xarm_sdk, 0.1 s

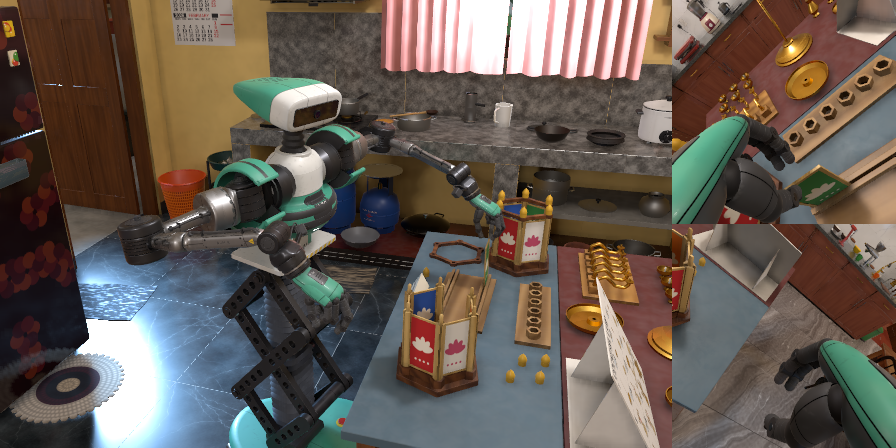R 397 -400 331, 0 0 -100, 96 26 0, 34, tips 15 22 124, 24 71 125, 6 71 125, -10 40 66, -21 39 60. L 441 468 202, 3 1 -100, -99 -16 -3, 24, tips 15 -27 124, 23 -66 125, 7 -66 125, -10 -40 66, -22 -39 59. Base. Camera 1003 -1281 1031, -50 76 -40, 84 54 -2
right.set_servo_cartesian([396.6, -400.4, 331.1, -179.8, 0.1, 105.2])
right.set_gripper_position(301)
right.move_thumb(15.4, 22.2, 124.1)
right.move_index(23.6, 70.9, 125.3)
right.move_middle(6.2, 71.5, 125.4)
right.move_ring(-9.9, 40.1, 66.2)
right.move_little(-21.2, 39.1, 59.8)
left.set_servo_cartesian([441.4, 468.2, 202.5, -178.1, 0.1, -80.6])
left.set_gripper_position(209)
left.move_thumb(15.2, -27.4, 124.4)
left.move_index(23.3, -66.0, 125.0)
left.move_middle(6.7, -66.0, 124.9)
left.move_ring(-9.6, -40.3, 65.6)
left.move_little(-21.5, -39.1, 59.3)
base.move(0.0, 0.0, 0.0)

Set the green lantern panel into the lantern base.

right.set_servo_cartesian([396.6, -400.4, 331.0, -179.7, 0.1, 105.2])
right.set_gripper_position(307)
right.move_thumb(15.4, 22.1, 124.1)
right.move_index(23.6, 70.8, 125.3)
right.move_ring(-9.9, 40.0, 66.4)
right.move_little(-20.5, 39.0, 59.2)
left.set_servo_cartesian([441.6, 468.2, 199.2, -178.0, 0.3, -80.3])
left.move_thumb(15.3, -27.3, 124.4)
left.move_index(23.3, -66.1, 125.0)
left.move_middle(6.8, -66.1, 124.9)
left.move_ring(-9.6, -40.8, 65.9)
left.move_little(-21.3, -38.6, 59.1)
base.move(0.1, 0.2, 0.0)
